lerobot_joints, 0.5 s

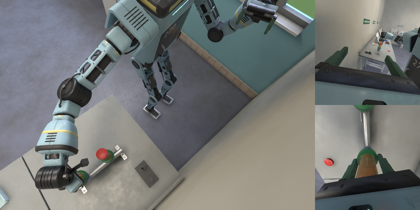R joints -17 72 47 52 -113 93 -138, 177 -828 139, 0 0 -100, 100 -4 0, 58. L joints 50 0 7 118 88 -98 151, 413 82 432, 7 -100 -7, -99 -6 -9, 110. Torso joints 500. Base. Camera 443 -631 941, -23 33 -92, 80 60 1
{"right_j1.pos": -16.6, "right_j2.pos": 72.0, "right_j3.pos": 47.2, "right_j4.pos": 52.3, "right_j5.pos": -113.0, "right_j6.pos": 93.4, "right_j7.pos": -137.7, "right_grip.pos": 53, "left_j1.pos": 50.1, "left_j2.pos": 0.1, "left_j3.pos": 6.6, "left_j4.pos": 118.1, "left_j5.pos": 88.0, "left_j6.pos": -97.9, "left_j7.pos": 150.7, "left_grip.pos": 100, "t1.pos": 499.5, "forward.pos": 0.0, "left.pos": 0.0, "turn_left.pos": 0.0}

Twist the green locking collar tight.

{"right_j1.pos": -10.8, "right_j2.pos": 69.7, "right_j3.pos": 47.6, "right_j4.pos": 52.6, "right_j5.pos": -119.1, "right_j6.pos": 95.8, "right_j7.pos": -76.9, "right_grip.pos": 51, "left_j1.pos": 49.8, "left_j2.pos": 0.1, "left_j3.pos": 6.6, "left_j4.pos": 118.0, "left_j5.pos": 88.0, "left_j6.pos": -97.9, "left_j7.pos": 150.5, "left_grip.pos": 100, "t1.pos": 500.3, "forward.pos": 0.0, "left.pos": -0.1, "turn_left.pos": 0.0}
